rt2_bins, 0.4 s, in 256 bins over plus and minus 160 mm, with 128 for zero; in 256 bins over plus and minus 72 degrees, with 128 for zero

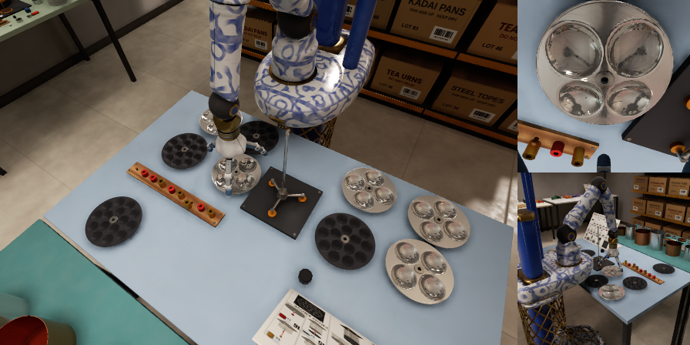R 400 -14 830, -1 0 -100, 8 100 0, 142, tips 0 -103 132, 90 52 133, -88 51 133. Base. Camera 783 338 1515, -48 -33 -82, -53 85 -3

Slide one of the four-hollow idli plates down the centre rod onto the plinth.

0 128 129 110 129 127 129 0 128 140 138 118 122 136 140 121 137 128 128 128
